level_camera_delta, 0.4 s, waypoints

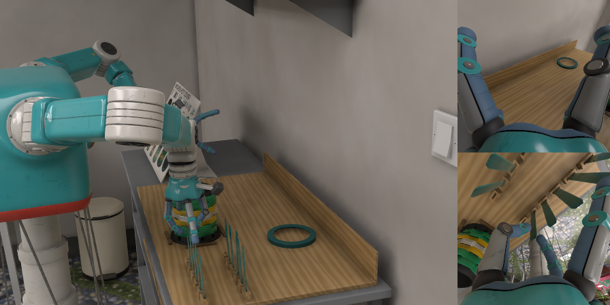R -116 546 1244, 1 100 0, -97 1 -25, 17, tips 0 -15 123, 96 0 109, 0 15 123, -96 0 109. L -82 480 1749, 89 14 -43, -22 -70 -68, 126, tips 0 94 109, 92 0 111, 0 -94 110, -95 0 109. Base. Camera 1492, -1 29 96, 100 4 0

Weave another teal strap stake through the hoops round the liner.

R500500502500500500491t500503500i500500501m500496500r500500500 L500500500500500501500t500499500i502500499m500500500r501500500 B500500500
